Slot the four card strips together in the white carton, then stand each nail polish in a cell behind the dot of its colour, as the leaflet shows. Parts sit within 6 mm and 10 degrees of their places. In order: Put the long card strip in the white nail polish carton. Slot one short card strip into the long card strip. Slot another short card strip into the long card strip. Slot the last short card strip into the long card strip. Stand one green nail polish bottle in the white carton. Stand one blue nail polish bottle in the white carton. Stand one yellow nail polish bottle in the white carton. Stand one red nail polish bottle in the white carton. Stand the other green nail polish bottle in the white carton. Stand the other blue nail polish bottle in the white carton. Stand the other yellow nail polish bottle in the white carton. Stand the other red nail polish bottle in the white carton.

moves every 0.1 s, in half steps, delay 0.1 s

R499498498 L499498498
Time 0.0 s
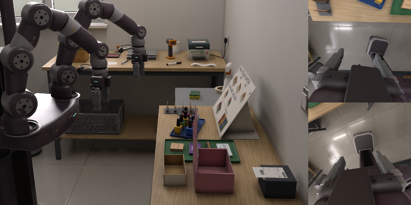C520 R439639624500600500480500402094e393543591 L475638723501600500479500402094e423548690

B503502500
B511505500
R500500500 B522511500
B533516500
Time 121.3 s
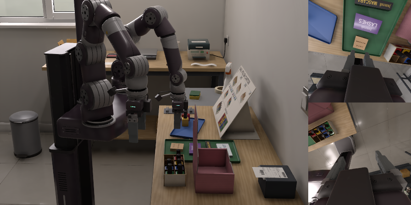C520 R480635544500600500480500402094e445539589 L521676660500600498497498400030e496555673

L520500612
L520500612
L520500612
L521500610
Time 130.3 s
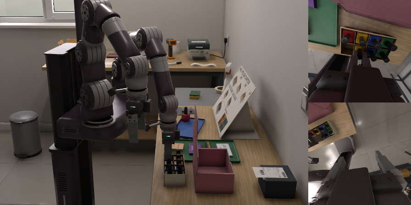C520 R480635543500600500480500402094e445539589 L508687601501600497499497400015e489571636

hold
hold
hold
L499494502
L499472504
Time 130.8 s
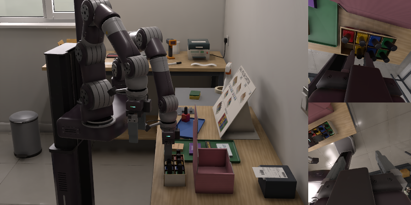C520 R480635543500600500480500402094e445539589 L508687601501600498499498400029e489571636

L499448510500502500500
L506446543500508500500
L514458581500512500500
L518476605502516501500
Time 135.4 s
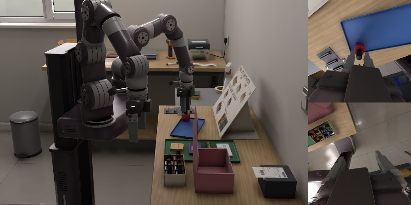C520 R480634544500600500480500402094e445539589 L536687737500600500434500425029e507569718

hold
hold
hold
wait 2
L498472499
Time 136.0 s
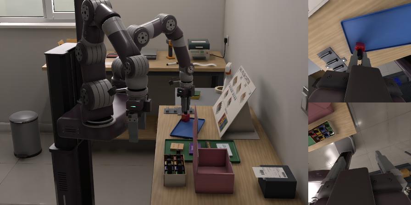C520 R480634544500600500480500402094e445539589 L536687737500600501434501425016e507569718

L499440498
L499410496
L497398489498498499500
L489410459498492499500
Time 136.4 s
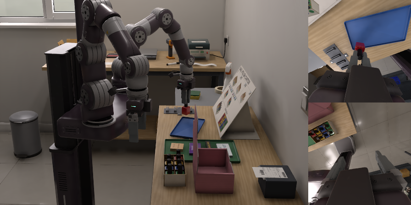C520 R480634544500600500480500402094e445539589 L536674736501600501434501425016e502562715

L483434429499486502500
L479464405499482502500
L476486395499482502500
L473498390498482499500
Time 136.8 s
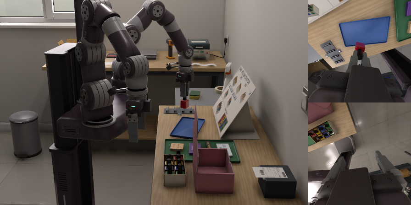C520 R480634544500600500480499402094e445539589 L533662721500600501443501418016e493552704

L474500388498482499500
L472498388498482501500
L472498388498482501500
L474500388498482499500
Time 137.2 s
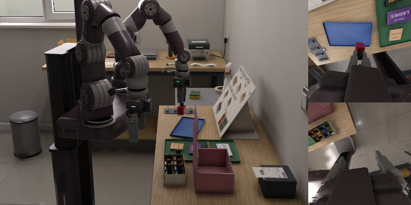C520 R480634544500600500480499402094e445539589 L527662698500600502454501411016e488548693

L474500388498482499500
L474498388496482501500
L476498389496482501500
L476498389498482501500
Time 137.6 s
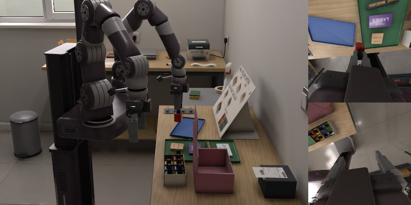C520 R480634544500600500480500402094e445539589 L522662674500600502466502406016e484547683

L476500389498482499500
L476500389496482499500
L476498389496482501500
L474498388498482501500
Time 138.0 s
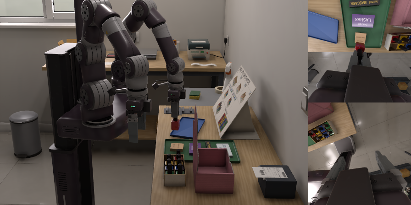C520 R480634544500600500480500402094e445539589 L517662651501600502478502402016e483548673

L476500389498482501500
L476500389498482501500
L476500393498484499500
L477506406498486499500
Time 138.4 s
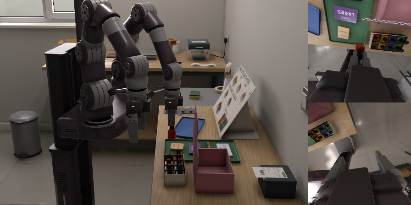C520 R480635543500600500480500402094e445539589 L511662625500600502492502400016e483552658

L481514422496488501500
L487528444496490501500
L493540465
L496536484
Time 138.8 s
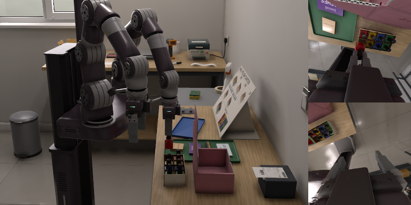C520 R480635543500600500480500402094e445539589 L508667612500600501499501400016e484556651

L497526495
L498514499
L499508502
hold
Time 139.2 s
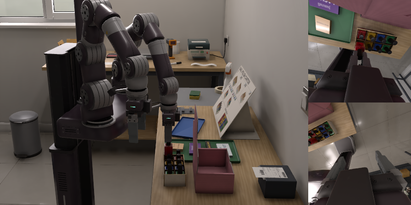C520 R480635543500600500480500402094e445539589 L508672611500600500499500400016e486559647

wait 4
L499498504
hold
L499498504
hold
hold
L499508502
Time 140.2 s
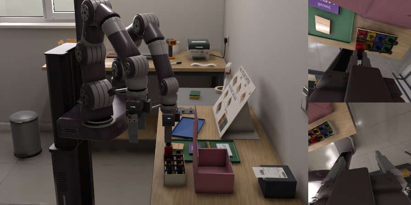C520 R480635543500600500480500402094e445539589 L508672611500600500499500400016e486560647

L498518499
L499528498
L501536498
L499544502499500498500
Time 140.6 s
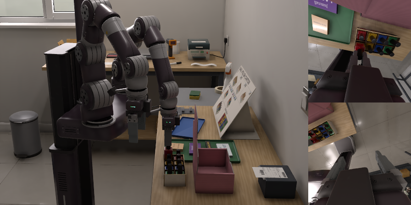C520 R480635543500600500480500402094e445539589 L508677611500600500499500400016e487562645

L499546502
L499538502
L499526502
L499512504
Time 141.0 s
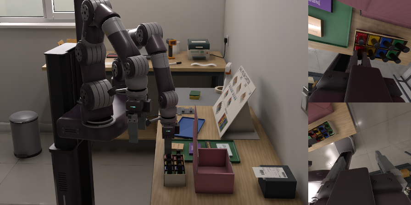C520 R480635543500600500480500402094e445539589 L508686610501600500499500400016e489568641

hold
hold
L499498502500500500514
hold
hold
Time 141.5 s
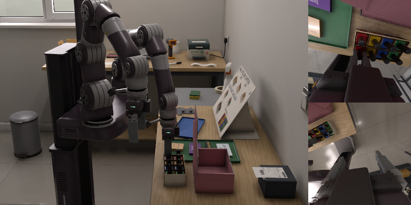C520 R480635543500600500480500402094e445539589 L508687611501600500499500400027e490569640

hold
L499494504
L499474504
L499450504
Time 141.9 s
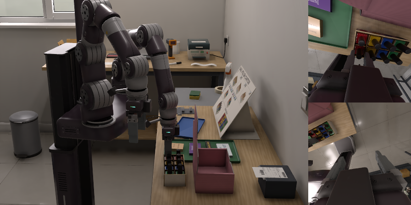C520 R480635543500600500480500402094e445539589 L508686611501600500499500400030e490569640

L499426512
L500410523
L499410539
L501420548500500500500
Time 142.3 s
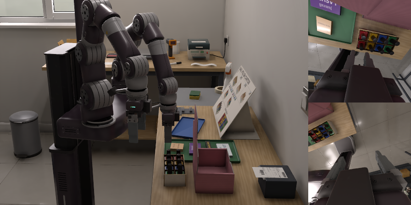C520 R480635543500600500480500402094e445539589 L508670614501600499499499400030e485559648

L500436544
L500452535
L499470525
L499482516
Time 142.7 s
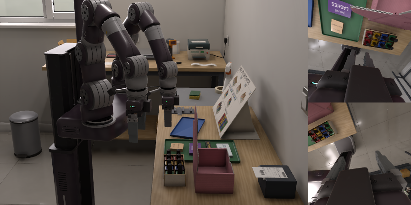C520 R480635544500600500480500402094e445539589 L508658622501600499499499400030e480549661

L499490510
L500492506
hold
hold
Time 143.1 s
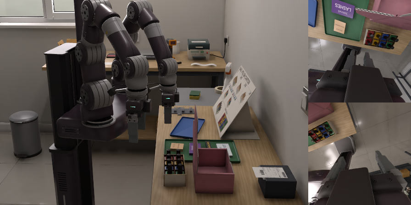C520 R480635543500600500480500402094e445539589 L508656623501600500499500400030e479548662

hold
hold
hold
hold
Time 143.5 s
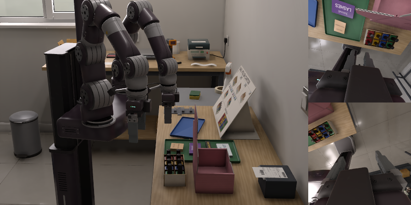C520 R480635543500600500480500402094e445539589 L508656623501600500499500400030e479548662

hold
hold
hold
hold
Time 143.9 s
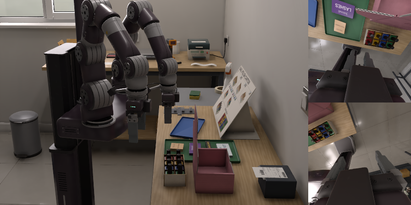C520 R480635543500600500480500402094e445539589 L508656623501600500499500400030e479548662

done
